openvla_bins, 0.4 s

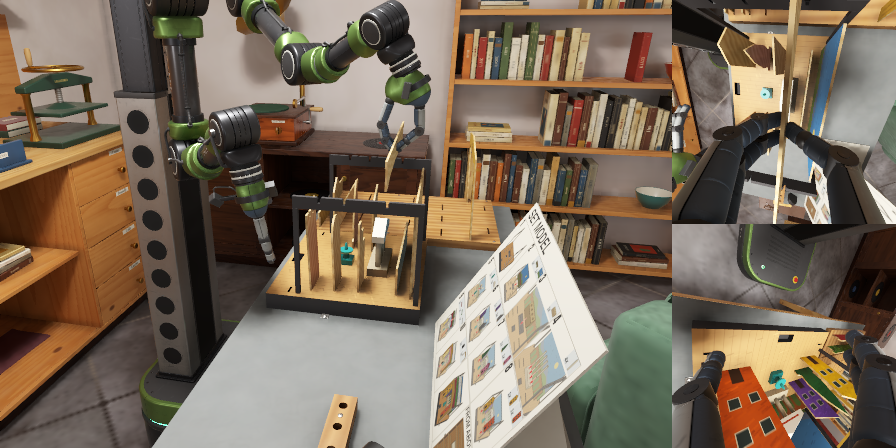R -147 6 1058, 11 56 82, -18 -80 57, 126, tips 0 -75 145, 12 74 146, -12 74 146. L 126 -167 1050, -16 89 43, 96 23 -14, 0, tips 0 8 144, 12 -7 146, -12 -7 147. Base. Camera 529, 0 -93 -38

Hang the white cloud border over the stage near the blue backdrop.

128 128 128 128 128 128 255 128 128 128 128 128 128 128 128 128 128 160 134 127 127 128 0 128 128 128 128 128 128 128 128 128 128 128 128
